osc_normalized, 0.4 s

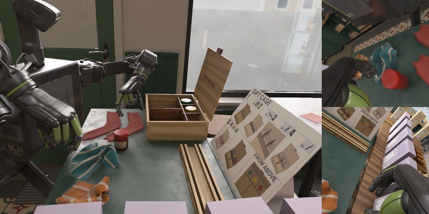R 321 -264 1051, -1 1 -100, 97 26 0, 28, tips 15 25 124, 24 69 125, 6 69 125, -10 40 66, -22 39 59. L 292 183 953, 22 -14 -97, 56 83 1, 84, tips 15 3 124, 23 -96 125, 7 -96 125, -10 -40 66, -22 -39 59. Base. Camera 666 -646 1347, -27 88 -38, 95 30 4

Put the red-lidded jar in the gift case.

[0.002, -0.003, -0.001, 0.000, 0.000, 0.000, 0.41, 0.000, 0.000, 0.000, 0.000, 0.000, 0.000, 0.000, 0.000, 0.000, 0.000, 0.000, 0.000, 0.000, 0.000, 0.000, -0.112, -0.285, -0.136, 0.000, -0.002, -0.093, -0.75, 0.000, 0.000, 0.000, 0.000, 0.000, 0.000, 0.000, 0.000, 0.000, 0.000, 0.000, 0.000, 0.000, 0.000, 0.000, 0.000, 0.000, 0.000]
